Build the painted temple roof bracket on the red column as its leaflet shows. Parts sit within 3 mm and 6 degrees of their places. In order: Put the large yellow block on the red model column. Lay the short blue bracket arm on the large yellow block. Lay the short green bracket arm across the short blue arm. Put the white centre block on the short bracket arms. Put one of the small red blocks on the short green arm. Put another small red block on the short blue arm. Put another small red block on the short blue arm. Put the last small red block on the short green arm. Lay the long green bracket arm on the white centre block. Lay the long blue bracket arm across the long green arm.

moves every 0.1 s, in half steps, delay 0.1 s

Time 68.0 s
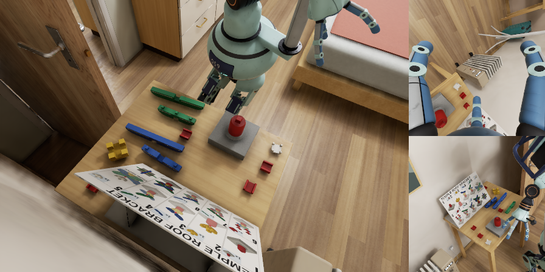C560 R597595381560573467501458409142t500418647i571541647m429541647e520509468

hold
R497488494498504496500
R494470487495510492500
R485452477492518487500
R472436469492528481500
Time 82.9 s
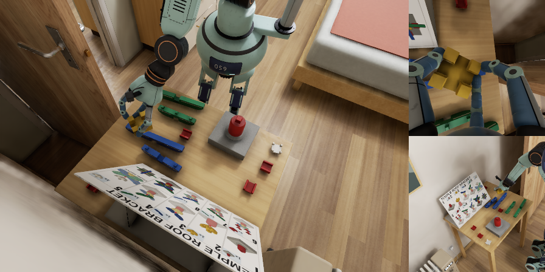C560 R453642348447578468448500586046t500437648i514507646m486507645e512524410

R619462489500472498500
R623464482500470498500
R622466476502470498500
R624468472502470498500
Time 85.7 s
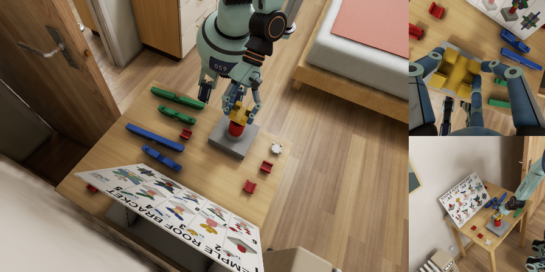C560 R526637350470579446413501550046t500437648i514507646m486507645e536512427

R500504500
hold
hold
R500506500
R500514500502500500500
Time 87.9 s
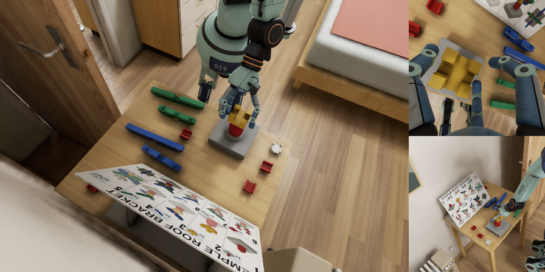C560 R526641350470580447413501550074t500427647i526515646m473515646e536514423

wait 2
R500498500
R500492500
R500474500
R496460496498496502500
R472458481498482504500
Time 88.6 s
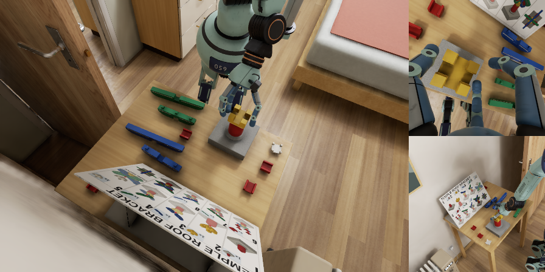C560 R526637350470579447413501549073t500427647i526515646m473515646e536513425

R444464464500470504500
R424484450506470497500
R413500441511476487500
R411512444514482480500
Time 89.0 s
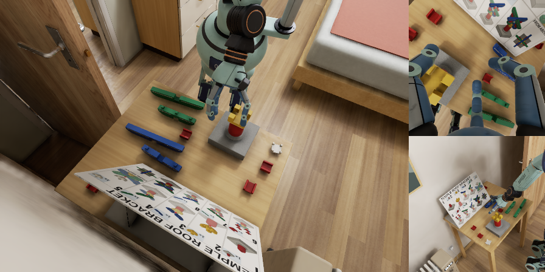C560 R514631341482581444405500531073t500427647i526515646m473515646e532511430

R422518450516480480500
R435520455519460494500
R441522460523436511500
R448526464527426521500
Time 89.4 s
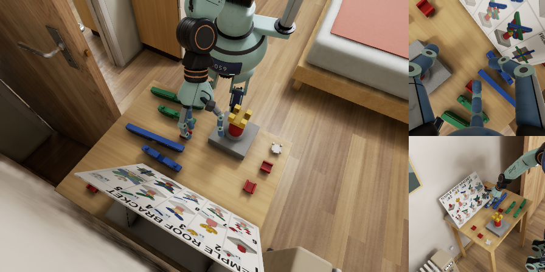C560 R497635330502589455400505506073t500427647i526515646m473515646e522518417

R448530464529426523500
R452532465531428525500
R454538465535430528500
R458548465538432530500
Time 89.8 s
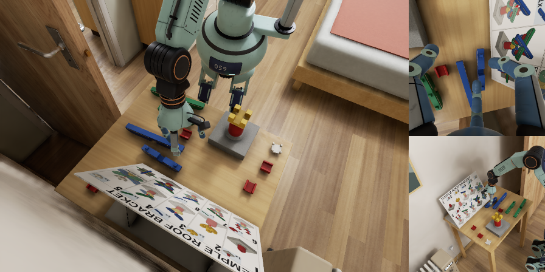C560 R486642323504598480413493451073t500427647i526515646m473515646e514529403

R462556468538438530500
R473558477535450524500
R486552485528466519500
R495532492515482510500
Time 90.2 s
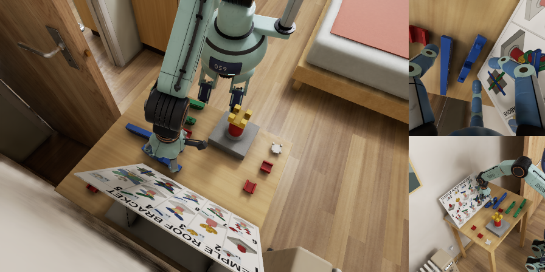C560 R478654318488599506443498418073t500427647i526515646m473515646e511547387

hold
hold
Rt500512500i492495500m508495500
Rt500529503m508495501
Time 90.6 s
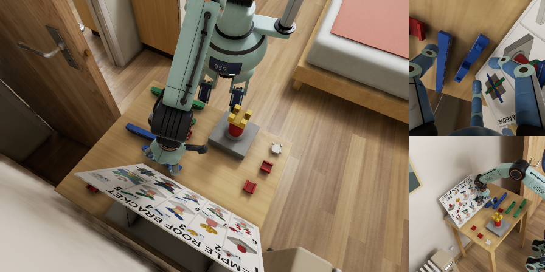C560 R478657318485598509447500415073t500427647i526515646m474515646e512552383

Rt500529501i492495500m509495500
Rt500524499m505497500
hold
hold
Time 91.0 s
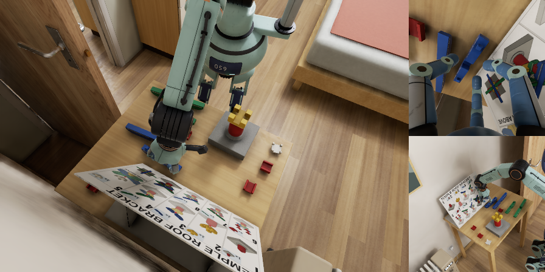C560 R478657318485598509447500415037t500460648i517510647m483510647e512552383

hold
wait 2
R500518498
R500534496
R500538496
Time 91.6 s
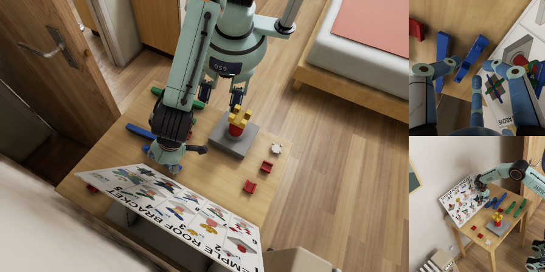C560 R478658318485598509447500415034t500464647i517510647m483510647e512552383

R500534498
R500532500
R500526502
R502518502
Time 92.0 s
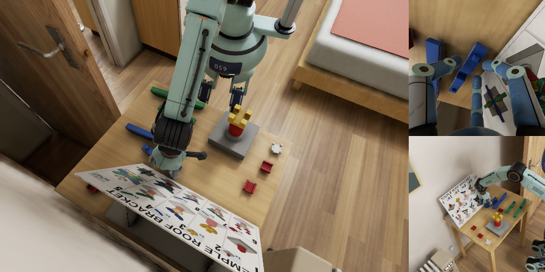C560 R478666317485598509447500415034t500464647i517510647m483510647e511557380

R502512502
R500506502
hold
hold
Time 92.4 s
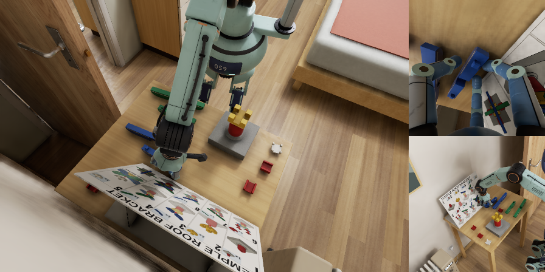C560 R478669318485598509447500415034t500464647i517510647m483510647e511558380

hold
Rt500515500i497498500m503498500
hold
hold
Rt500506499i498499500
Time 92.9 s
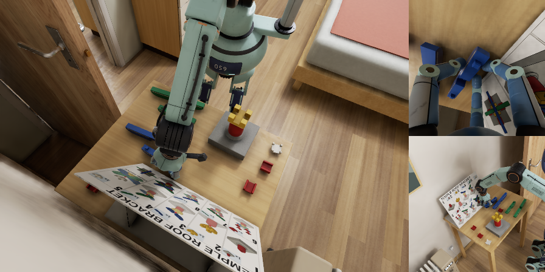C560 R478669318485598509447500415024t500474647i515509647m485508647e511558380

Rt500508498i497498500m502498500
Rt500511497i496496499m504497499
Rt500513496i496494498m505496498
Rt500513495i496492497m505494497
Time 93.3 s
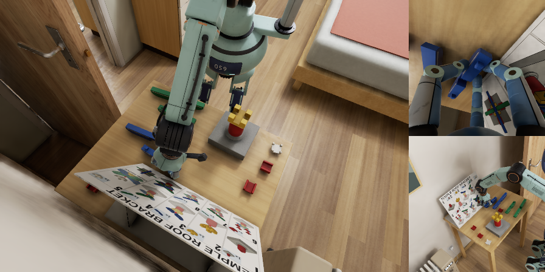C560 R478669318485598509447500415022t500478648i514510648m486509648e511558380

Rt500513493i496490495m505492495
Ri496488495m505490495
hold
hold
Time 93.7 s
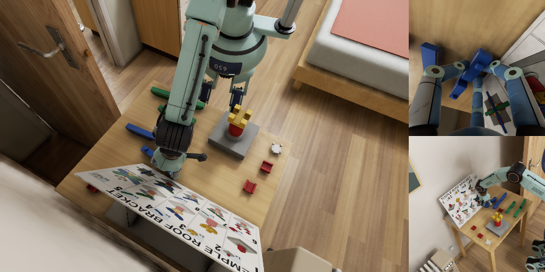C560 R478669318485598509447500415020t500478647i514509647m487509646e511558380

R500494500
R500484500
R500472500
R500464500
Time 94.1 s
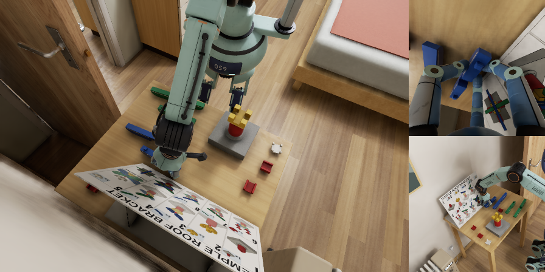C560 R478668318485598509447500415020t500478647i514508647m487509646e511557380

R500458500
R500458500
R500474500
hold
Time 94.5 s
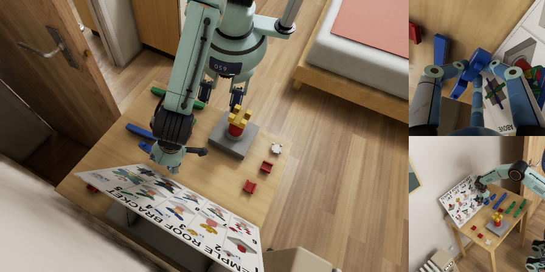C560 R478659318485598509447500415020t500478647i514508647m487509646e512553383

hold
hold
R504480500
R508456503
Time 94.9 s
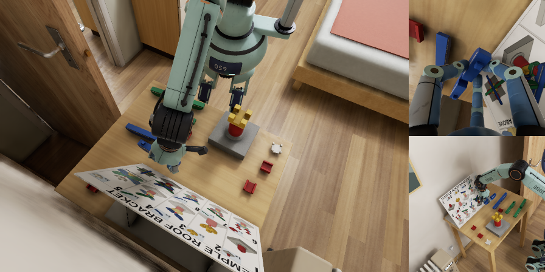C560 R478658318485598509447500415020t500478647i514508647m487509646e512552383

R521436510
R538426516500498500500
R561420523
R580424533
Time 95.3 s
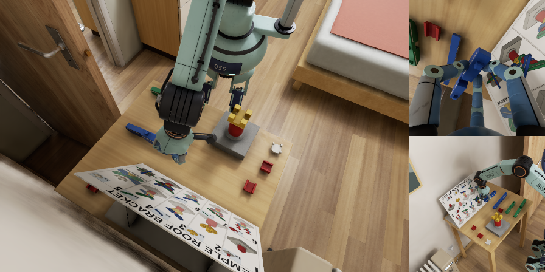C560 R484643320485599508448499415020t500478647i514508647m487509646e515543388

R597430539
R603440541
R607450542502500500500
R608460544
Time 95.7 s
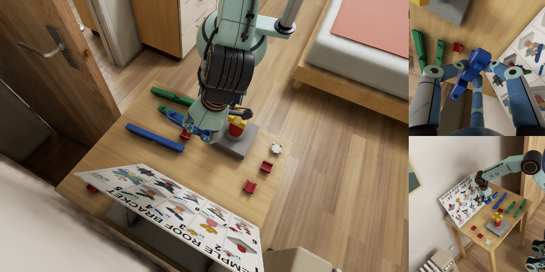C560 R506628329485598508448499415020t500478647i514508647m487509646e526529399

R610470546502500500500
R612480546
R607494542500498500500
R591508536
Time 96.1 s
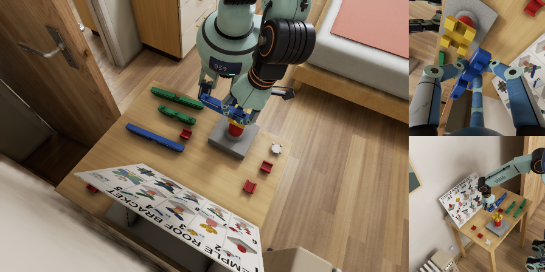C560 R530623339484598508448498414020t500478647i514508647m487509646e534521409

R559526524
R532538513
R513528505
hold
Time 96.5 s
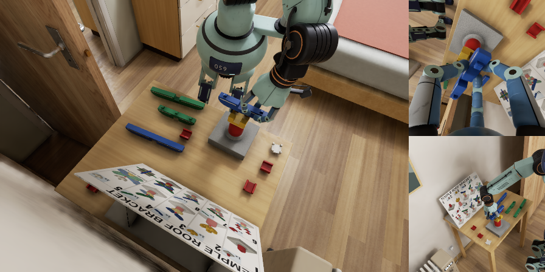C560 R542628343484598508449499414020t500478647i514508647m487509646e539520411

hold
hold
R502506496502502498500
R501512494
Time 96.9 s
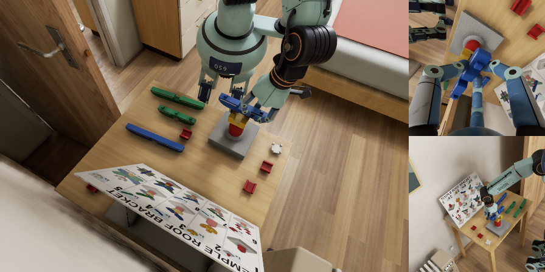C560 R542629343484598508449499414020t500478647i514508647m487509646e539520410

R500514496
R500510498500502500500
R500508500
R500508500
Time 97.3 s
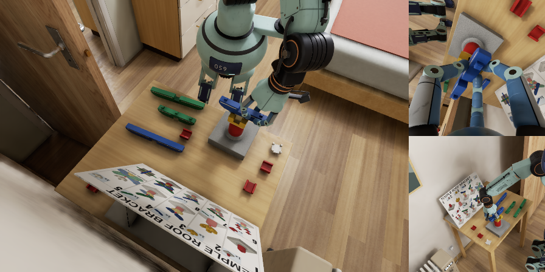C560 R542632343485598509447500415020t500478647i514508647m487509646e539522408

R500512502
R500514502
R500514500
R500514500
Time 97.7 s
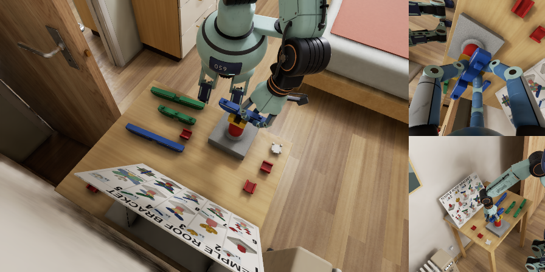C560 R542634343485598509447500415020t500478647i514508647m487509646e539522407

R500510500
hold
Rt500503500i498500500m498498501
Rt500504500m497497502
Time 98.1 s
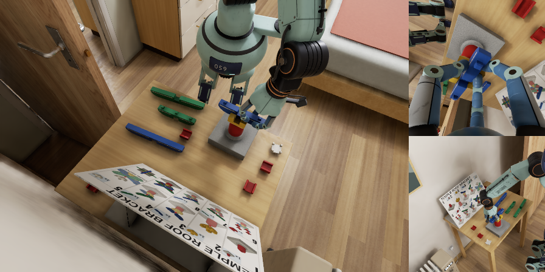C560 R542636343485598509447500415020t500477647i514508647m488509646e539523406

Rt500491500i508505500m490504501
Rt500490498i508503499m492503499
Rt500492496i508502499
Rt500493499i509504500m493504499
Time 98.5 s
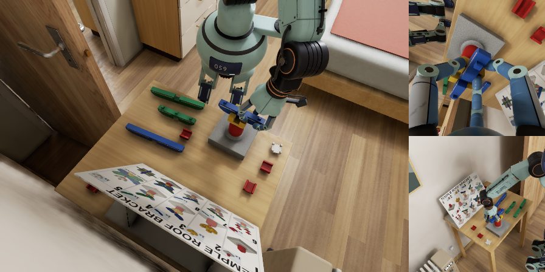C560 R542636343485598509447500415035t500469646i520511646m481511646e539523406

Rt500497501m491506500
Rt500499502m493504501
Rt500501501i502502500
hold
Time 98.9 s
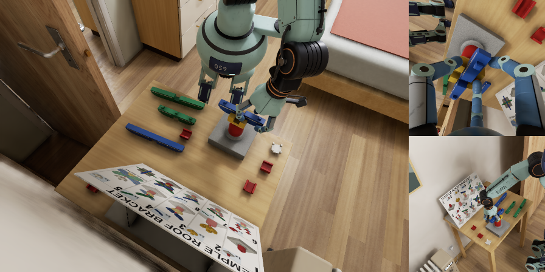C560 R542636343485598509447500415049t500465647i527515647m473516646e539523406

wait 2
R500496498
R500490498
R498476500
R494458503
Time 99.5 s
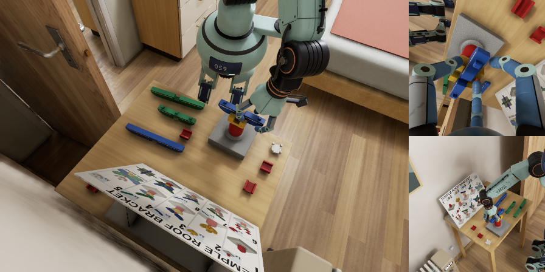C560 R542635342485598509447500415049t500466647i527516647m472516646e539523406

R477444509498498496500
R454442519497498494500
R421456533495498491500
R396478544493496489500
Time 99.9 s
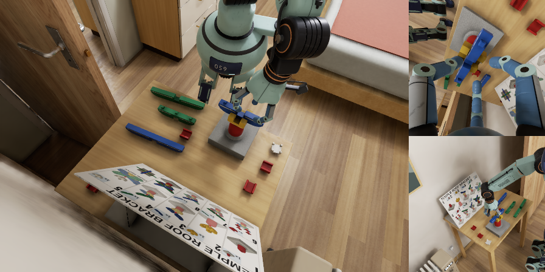C560 R537624345487599507448500415049t500466647i528516647m472516646e536518414

R385498549492494487500
R385514549492494485500
R389526547492496485500
R390534545492496485500
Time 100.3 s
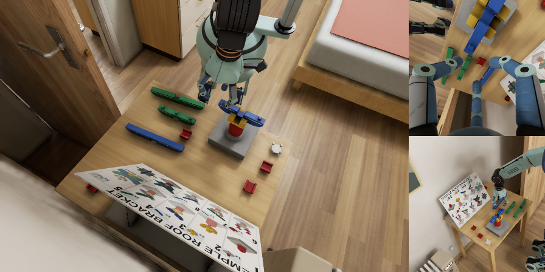C560 R513623355498600501451500413049t500466647i528516647m472516646e529513426

R390546545492494485500
R396554544492494485500
R400568541492494487500
R411576536492494487500
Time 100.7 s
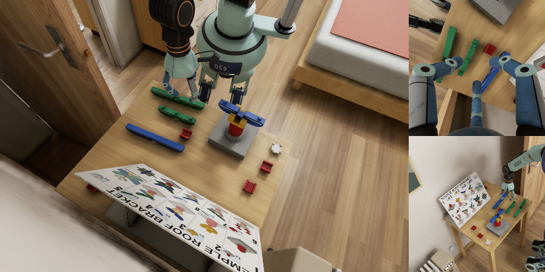C560 R489632365511599495455500411049t500466647i528516647m472516646e520515424

R429584528493496489500
R448584522495496492500
R471574513498498496500
R489556505498498498500
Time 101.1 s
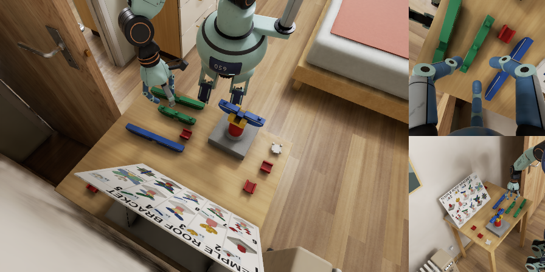C560 R473650371521597490458500409049t500466647i528516647m472516646e503524415

R496530500
R500508500500500500500
hold
R500500500
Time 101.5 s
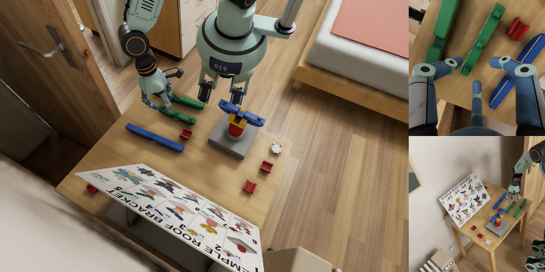C560 R471658372522597490458500409049t500466647i528516647m472516646e499529412

Rt500498500i491495500m509495500
Rm508495501
Rt500499500i491495500m509495500
Rm506496500
Ri497498500
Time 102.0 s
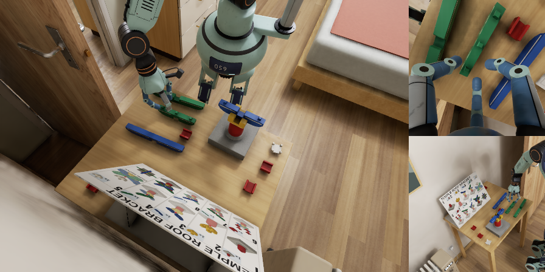C560 R471658372522597490458500409039t500464647i520511647m480512647e499529412

Rm502499500
hold
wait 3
R498514498
R495530494
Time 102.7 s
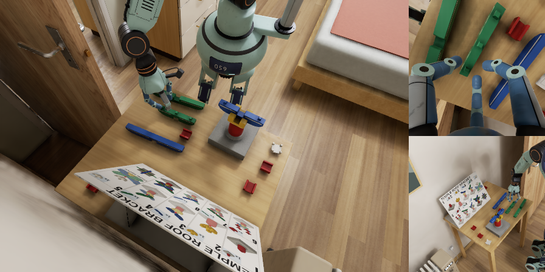C560 R471658372522597490458500409033t500464647i517509647m483510647e499529412

R495534494500502500500
R500532500
R500528502
R500524502
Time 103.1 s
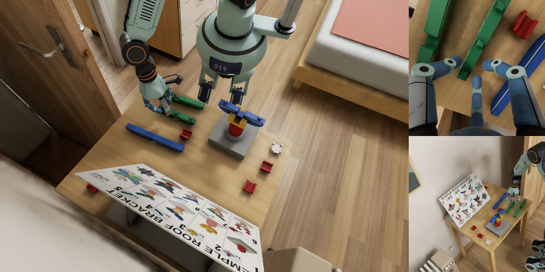C560 R470665371522597490458500409033t500464647i517509647m483510647e495533409

R500518502
R502512502
R502506502
hold
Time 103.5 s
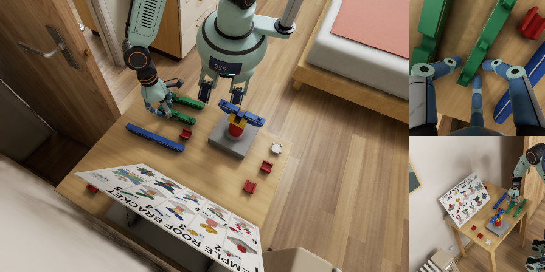C560 R471669372522597490458500409033t500464647i517509647m483510647e494535407

hold
hold
Rt500515500i497498500m503498500
hold
hold
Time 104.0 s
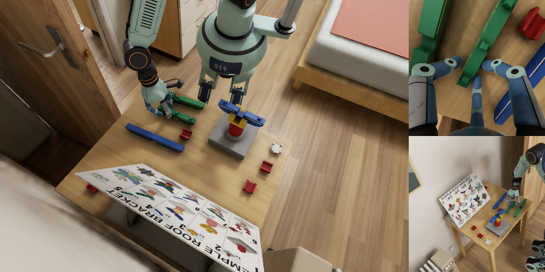C560 R471669372522597490458500409030t500468647i516509647m484509647e494535407

Rt500507499m502498499
Rt500509498i497498499m503496499
Rt500511497i496497499m504495498
Rt500512495i495496498m505493497
